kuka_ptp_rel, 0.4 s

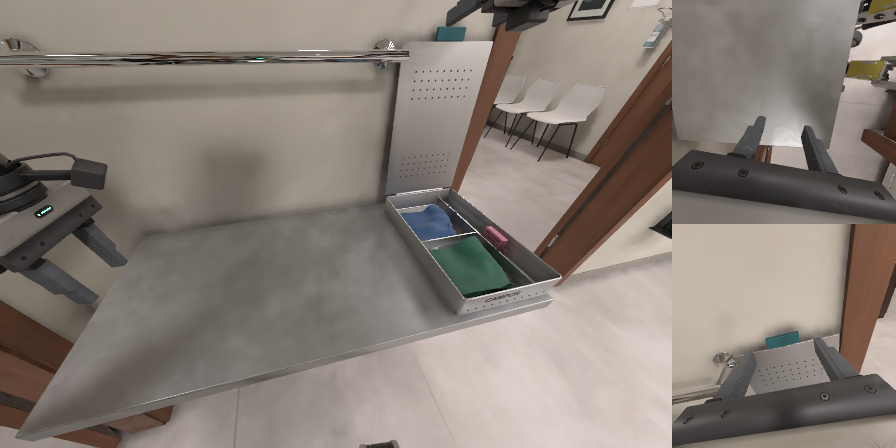R joints 122 58 -91 92 -111 51 -143, 610 -296 406, 96 11 -27, 12 -99 0, 80. L joints 90 75 -72 120 104 -101 -44, 352 296 122, 0 -11 -99, -100 1 0, 51. Torso joints 308. Base. Head -6 39. Camera 125 -9 372, 77 -8 -63, -10 -99 0

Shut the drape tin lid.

R: PTP_REL {A1 -1.83, A2 -5.62, A3 -2.77, A4 -8.38, A5 0.23, A6 -5.01, A7 -1.29}
L: PTP_REL {A1 0.17, A2 -0.03, A3 0.12, A4 -0.02, A5 0.16, A6 -0.20, A7 0.08}
SET_torso({t1 -1.3})
